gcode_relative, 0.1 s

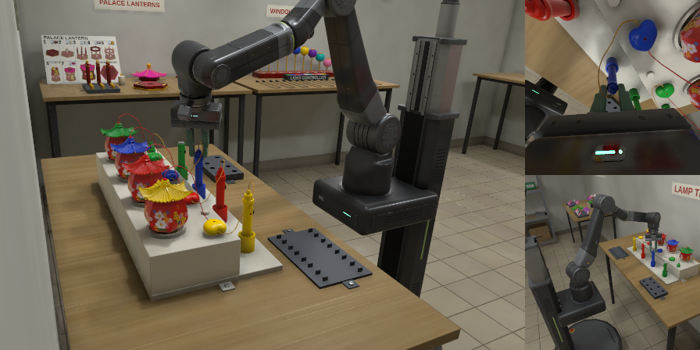R 604 -6 136, -13 -21 -97, 86 -52 0, 21. Base. Camera 977 972 460, -46 -82 -34, -88 48 5

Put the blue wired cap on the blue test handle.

G91 G1 X-0.7 Y-1.3 Z-0.8 A3.2 B-1.9 C-0.1 S18.0
